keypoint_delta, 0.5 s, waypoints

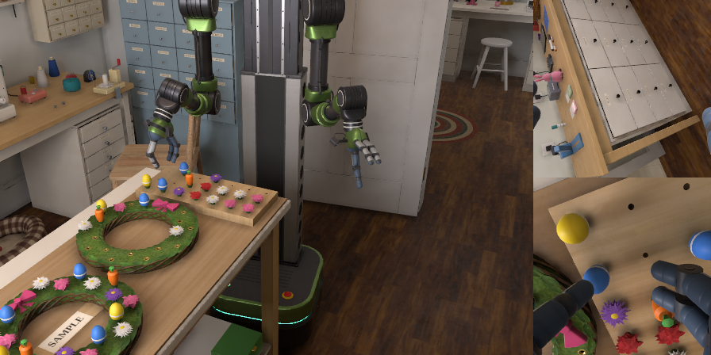R -347 801 1627, 0 100 0, 62 0 78, 46, tips 0 -32 145, 12 31 147, -12 31 147. L 294 747 1435, 21 56 -80, -14 83 55, 126, tips 0 75 145, 12 -74 147, -12 -74 147. Base. Camera 1795, 0 47 88, 100 0 0

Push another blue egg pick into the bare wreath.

R551506578497501498503500505t500499500i500501500m500500500 L500500500
